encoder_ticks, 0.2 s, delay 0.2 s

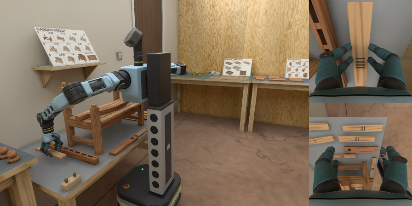R joints 91 130 -80 134 -83 98 4, 218 -469 292, 0 0 -100, -100 0 0, 112, tips 19 -66 131, 19 66 131, -19 66 131, -19 -66 131. L joints 39 89 -70 94 -91 60 92, 355 510 70, -1 -2 -100, 4 100 -2, 34, tips 18 24 130, 19 -26 131, -19 -25 131, -19 25 130. Torso joints 596. Base. Camera -665 1145 648, 45 -85 -27, -89 -46 -3
3081,3528,1136,3574,1102,3161,2099,112,19,-66,131,19,66,131,-19,66,131,-19,-66,131,2494,3066,1250,3118,1007,2729,3096,34,18,24,130,19,-26,131,-19,-25,131,-19,25,130,596,0,0,2048

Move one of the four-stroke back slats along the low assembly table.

3081,3529,1136,3574,1102,3161,2099,112,19,-66,131,19,66,131,-19,66,131,-19,-66,131,2467,3037,1231,3103,971,2673,3138,19,18,6,124,19,4,118,-19,6,117,-19,-5,118,596,0,0,2048
